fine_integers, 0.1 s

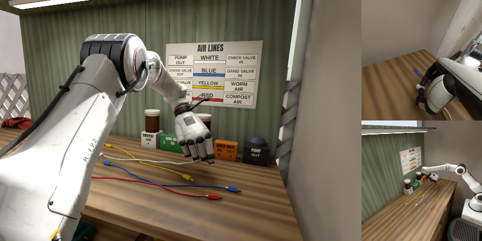R 648 -96 56, 17 -30 -94, -87 -49 0, 0, tips 24 51 154, 26 78 157, 10 64 89, -15 61 79, -31 59 72. Base. Camera 1 -210 329, 93 32 -19, 34 -94 4
64846,-9562,5556,25264,-14827,4571,0,2411,5051,15439,2597,7836,15662,956,6367,8856,-1473,6067,7946,-3124,5938,7190,0,0,0

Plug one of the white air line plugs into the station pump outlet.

64649,-11846,7637,26559,-12899,4630,0,2715,6951,14439,3005,5987,14563,954,6371,8848,-1432,6047,7915,-3055,5935,7175,0,1,0
